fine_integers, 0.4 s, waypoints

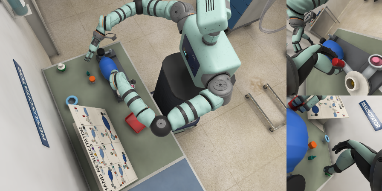R 584 -224 137, 43 2 -90, 56 78 28, 57, tips 12 5 104, 20 74 105, 5 74 105. L 478 -57 99, 0 2 -100, -5 100 2, 31, tips 13 -18 105, 20 -61 106, 5 -61 105. Base. Camera 576 465 1156, -19 -34 -92, -95 30 8
58408,-22413,13688,8938,25670,2277,5653,1223,471,10409,2043,7382,10546,544,7386,10507,47805,-5671,9947,-709,31361,331,3110,1278,-1774,10453,1992,-6145,10551,510,-6143,10507,0,0,0

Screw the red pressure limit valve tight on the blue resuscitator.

58346,-22400,13731,8938,25666,2267,5691,1236,439,10409,2041,7401,10546,541,7404,10510,47563,-5691,10090,-13021,28477,170,3131,1324,-1711,10455,1995,-6171,10550,463,-6148,10502,3,2,2
